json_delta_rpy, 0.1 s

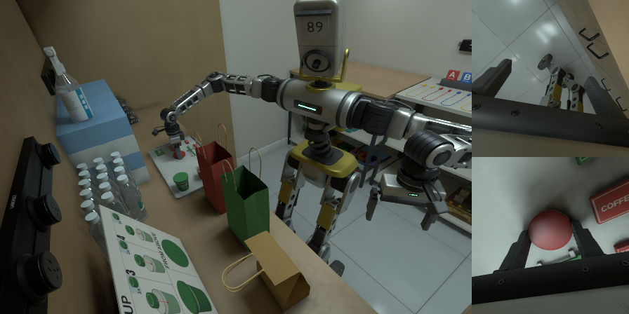R 411 -520 917, 0 0 -100, -42 -91 0, 61. L 291 395 1072, 0 0 -100, 50 -87 0, 110. Base. Camera 818 458 1574, -50 -65 -57, -74 66 -9

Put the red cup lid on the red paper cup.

{"right": {"position": {"x": 0.0, "y": 0.1, "z": 7.8}, "grip": 0.52}}
